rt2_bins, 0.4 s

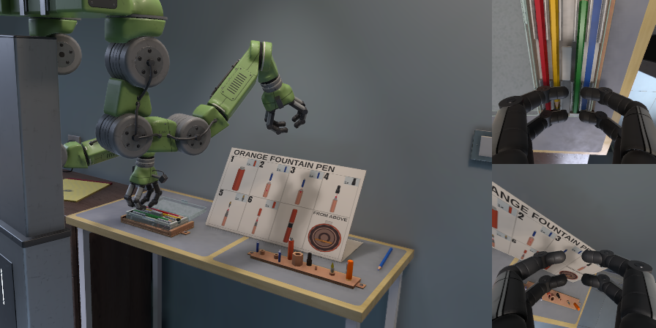R 595 -243 360, 57 -4 -82, 59 -68 44, 20, tips 18 -18 131, 18 18 131, -18 18 131, -18 -18 131. L 338 160 53, -1 8 -100, -97 -23 -1, 14, tips 18 15 131, 18 -15 130, -18 -16 130, -18 15 130. Base. Camera -574 -1180 598, 70 67 -23, 70 -72 4

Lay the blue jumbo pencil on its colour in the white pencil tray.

0 128 128 128 128 128 128 213 128 128 128 128 128 128 128 128 128 128 128 128 174 155 142 132 97 151 226 128 128 128 128 128 128 128 128 128 128 128 128 128 128 128
